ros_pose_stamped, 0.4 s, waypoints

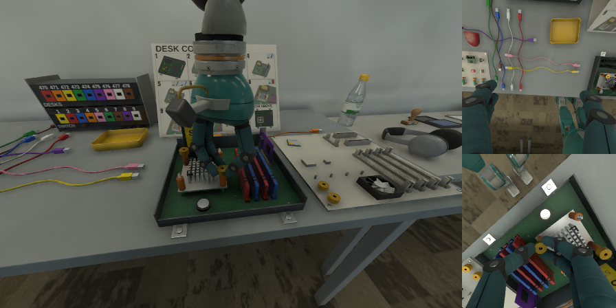R 408 -30 71, 1 0 -100, 59 81 1, 8, tips 0 -13 145, 12 12 146, -12 12 146. L 511 371 313, 0 1 -100, 0 -100 -1, 126, tips 0 75 145, 12 -74 147, -12 -74 147. Base. Head -8 33. Camera 196 -13 235, 83 -12 -54, -14 -99 0
right_pose: {position: {x: 0.4079, y: -0.0299, z: 0.0710}, orientation: {x: 0.309, y: 0.951, z: 0.001, w: 0.005}}
right_gripper: {position: 0.0077}
right_thumb: {thumb_x: 0.0000, thumb_y: -0.0128, thumb_z: 0.1451}
right_index: {index_x: 0.0115, index_y: 0.0123, index_z: 0.1462}
right_middle: {middle_x: -0.0115, middle_y: 0.0116, middle_z: 0.1462}
left_pose: {position: {x: 0.5111, y: 0.3715, z: 0.3132}, orientation: {x: -1.000, y: 0.001, z: -0.001, w: 0.003}}
left_gripper: {position: 0.1261}
left_thumb: {thumb_x: 0.0000, thumb_y: 0.0751, thumb_z: 0.1454}
left_index: {index_x: 0.0115, index_y: -0.0741, index_z: 0.1465}
left_middle: {middle_x: -0.0115, middle_y: -0.0741, middle_z: 0.1465}
base: {forward: 0.0000, left: 0.0000, turn_left: 0.000}
head: {pan: -0.141, tilt: 0.575}

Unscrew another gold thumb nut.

right_pose: {position: {x: 0.4097, y: -0.0303, z: 0.0720}, orientation: {x: -0.108, y: 0.994, z: 0.000, w: 0.006}}
right_gripper: {position: 0.0000}
right_thumb: {thumb_x: 0.0000, thumb_y: 0.0036, thumb_z: 0.1373}
right_index: {index_x: 0.0115, index_y: 0.0001, index_z: 0.1416}
right_middle: {middle_x: -0.0115, middle_y: -0.0003, middle_z: 0.1414}
left_pose: {position: {x: 0.5112, y: 0.3715, z: 0.3131}, orientation: {x: -1.000, y: 0.001, z: -0.001, w: 0.003}}
base: {forward: 0.0000, left: -0.0002, turn_left: 0.000}
